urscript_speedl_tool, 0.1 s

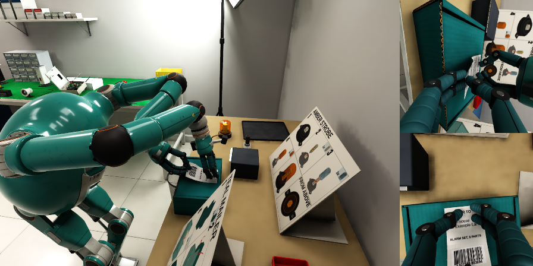R 40 515 655, 28 95 -14, -16 -10 -98, 13, tips 0 -15 145, 12 14 147, -12 16 146. L -59 508 672, 82 57 -9, 57 -82 -7, 0, tips 0 6 146, 12 -7 147, -12 -8 146. Base. Camera 615, -1 48 88, 100 2 0

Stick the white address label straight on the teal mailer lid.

speedl(in_tool([0.000, 0.000, 0.000, 0.00, 0.00, 0.00]), a=5) # right
rq_move(227) # right
set_thumb([0.000, 0.000, 0.000]) # right
set_index([0.000, 0.000, 0.000]) # right
set_middle([0.000, 0.000, 0.000]) # right
speedl(in_tool([-0.003, 0.012, 0.002, 0.00, 0.00, 0.00]), a=5) # left
rq_move(254) # left
set_thumb([0.000, 0.014, 0.001]) # left
set_index([0.000, -0.015, 0.001]) # left
set_middle([0.000, -0.018, 0.000]) # left
set_base([0.000, 0.000, 0.00])
